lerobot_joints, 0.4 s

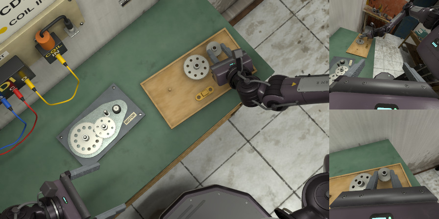R joints 68 81 -119 112 16 -45 -83, 502 -414 54, 77 -26 -59, -32 -95 0, 33. L joints 93 63 -92 110 -47 53 -109, 412 76 310, -29 -84 -46, -94 15 32, 110. Torso joints 731. Camera 313 -8 1366, 13 -13 -98, -70 -72 0
{"right_j1.pos": 68.4, "right_j2.pos": 81.0, "right_j3.pos": -118.6, "right_j4.pos": 111.5, "right_j5.pos": 15.6, "right_j6.pos": -44.5, "right_j7.pos": -82.7, "right_grip.pos": 30, "left_j1.pos": 93.4, "left_j2.pos": 62.8, "left_j3.pos": -92.0, "left_j4.pos": 109.9, "left_j5.pos": -47.1, "left_j6.pos": 53.0, "left_j7.pos": -108.5, "left_grip.pos": 100, "t1.pos": 730.7}

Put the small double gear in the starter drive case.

{"right_j1.pos": 70.3, "right_j2.pos": 79.0, "right_j3.pos": -120.4, "right_j4.pos": 108.8, "right_j5.pos": 14.7, "right_j6.pos": -43.9, "right_j7.pos": -80.7, "right_grip.pos": 30, "left_j1.pos": 93.5, "left_j2.pos": 62.9, "left_j3.pos": -91.9, "left_j4.pos": 110.1, "left_j5.pos": -47.2, "left_j6.pos": 53.0, "left_j7.pos": -108.4, "left_grip.pos": 100, "t1.pos": 729.9}
